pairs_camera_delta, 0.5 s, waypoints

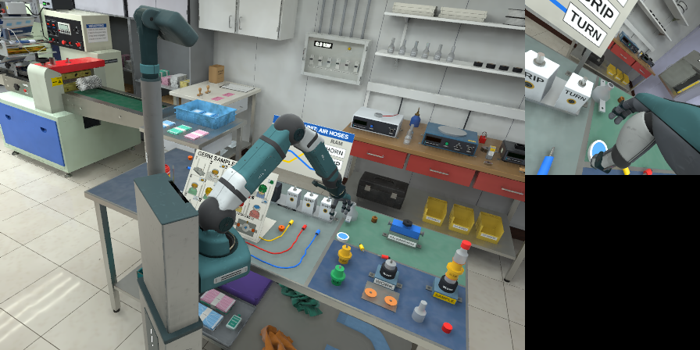R 329 167 1510, -9 88 46, 79 -22 57, 67, tips 15 6 125, 24 88 126, 6 88 125. Base. Camera 1786, 9 -88 -47

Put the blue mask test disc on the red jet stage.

position x=+34 y=+63 z=+9 rotation rx=-0.1 ry=+3.0 rz=+1.2 grip=+1 thumb thumb_x=+0 thumb_y=+0 thumb_z=+0 index index_x=+0 index_y=+0 index_z=+0 middle middle_x=+0 middle_y=+0 middle_z=+0 | base forward=+0 left=+0 turn_left=+0.0
